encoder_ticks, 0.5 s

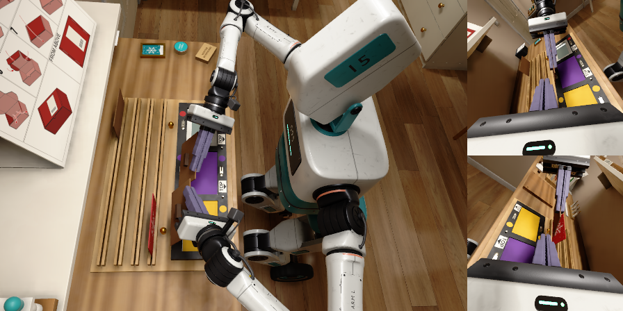R joints 94 47 -87 129 -102 35 -14, 406 50 139, 28 81 -51, 88 0 48, 2. L joints 125 81 -113 124 -44 44 -76, 419 145 182, 30 -82 -49, -86 -1 -50, 2. Torso joints 215. Base. Camera 400 493 1018, -10 -48 -87, -99 3 10
3112,2583,1058,3521,885,2448,1894,2,3469,2966,760,3458,1544,2554,1184,2,215,0,0,2048

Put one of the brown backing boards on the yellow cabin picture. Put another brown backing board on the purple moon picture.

3121,2589,1050,3569,820,2455,1966,0,3432,3030,733,3552,1459,2513,1205,0,216,0,0,2048
